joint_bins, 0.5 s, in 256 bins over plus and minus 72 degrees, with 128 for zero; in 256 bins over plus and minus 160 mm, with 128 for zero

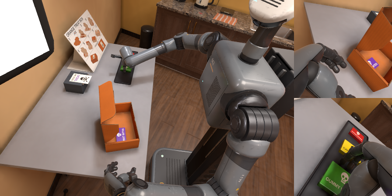R joints 27 62 -49 86 34 -88 123, 540 -498 20, 0 0 -100, -3 -100 0, 71, tips 17 3 124, 28 90 125, 6 91 124, -16 90 121. L joints -5 21 21 117 73 -99 20, 426 279 127, -33 -74 -59, -94 18 29, 60, tips 17 -8 124, 27 -85 125, 6 -85 124, -16 -85 121. Torso joints 712. Base. Camera 400 525 804, -4 -69 -73, -99 -7 12

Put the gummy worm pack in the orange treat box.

128 128 128 127 128 128 128 117 128 136 128 127 120 128 128 117 128 129 117 128 128 128 128 128 128 128 128 159 128 128 128 128 128 128 128 128 128 128 128 128 128 128 128 128
